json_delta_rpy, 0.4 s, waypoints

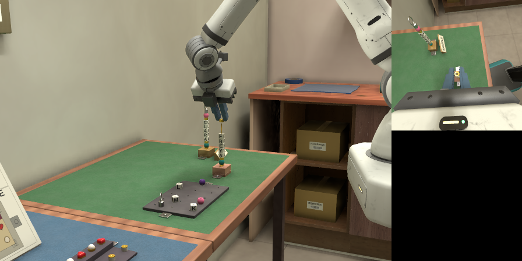R 501 -197 171, -16 -55 -82, -96 28 0, 12. Base. Camera 358 1130 430, 16 -96 -22, -99 -16 -2

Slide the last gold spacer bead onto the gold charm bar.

{"arm": {"position": {"x": 0.1, "y": 0.6, "z": -22.0}, "grip": 0.08}, "base": {"forward": -0.1, "left": 0.0, "turn_left": 0.0}}
